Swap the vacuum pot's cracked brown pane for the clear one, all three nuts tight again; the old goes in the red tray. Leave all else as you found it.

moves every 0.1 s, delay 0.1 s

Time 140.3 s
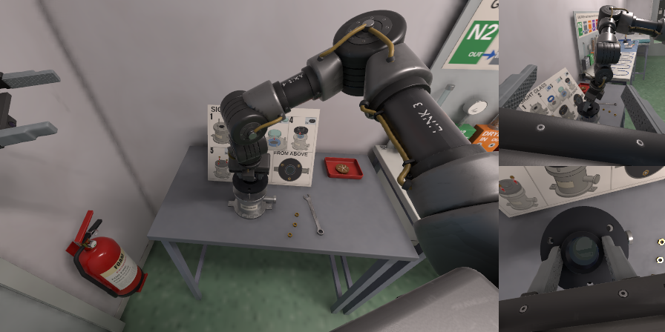C543 R501624371503591541600500491051e549529350 L418543338594496533532535412110e356582262

R499504499
R500505499
R500504500
R500504500
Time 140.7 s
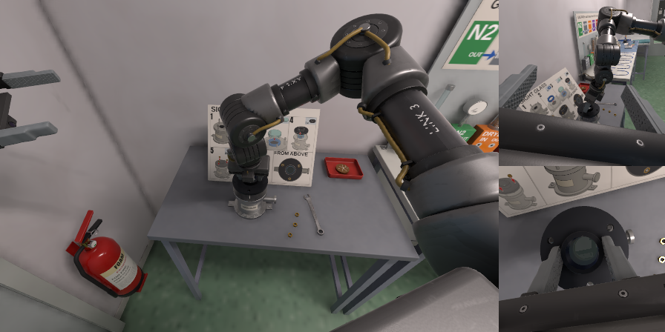C543 R501626371504591541600500490051e548531350 L418543338594496533532535412110e356582262

R500504500
R500505499
R500505499
R500504500
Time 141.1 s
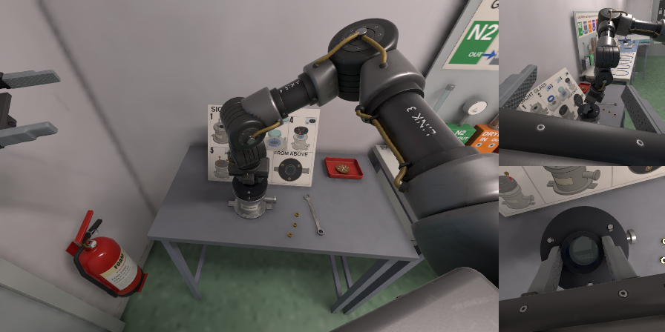C543 R501629371504591541600500490051e548533351 L418543338594496533532535412110e356582262

R500504500
R500504500
R501503499
R500499499
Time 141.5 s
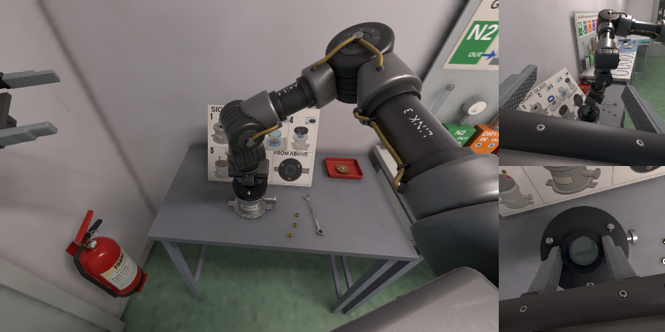C543 R501629372504591542600500490051e548533351 L418543338594496533532535412110e356582262

hold
R500499500
hold
hold
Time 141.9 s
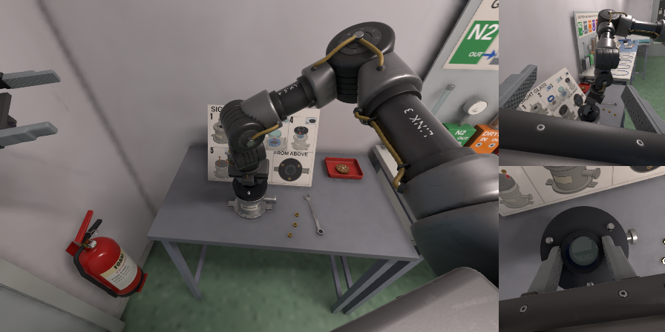C543 R501629371504591541600500490051e548533351 L418543338594496533532535412110e356582262

hold
R501500500500500500512
hold
hold
hold
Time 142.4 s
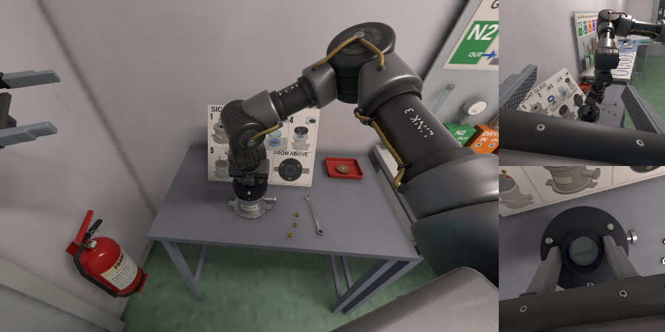C543 R501629372504591541600500490063e548533351 L418543338594496533532535412110e356582262

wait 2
R500494500
R500483499499499499500
R505470495497493497494
R513462486494485495500e520463489
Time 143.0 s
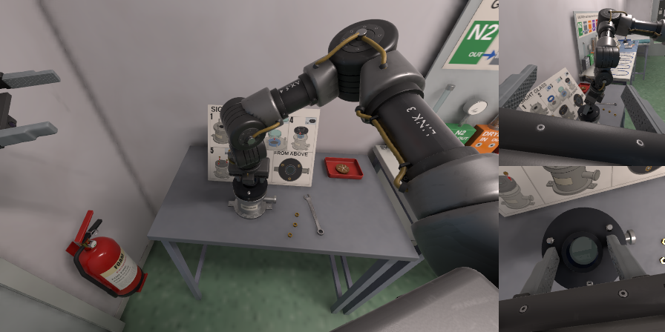C543 R501625371504591541600499492063e550529350 L418543338594496533532535412110e356582262

R527472475491477492485e530462488
R539497464488469490500e536480493
R546522458486463489491
R545539459485459490500
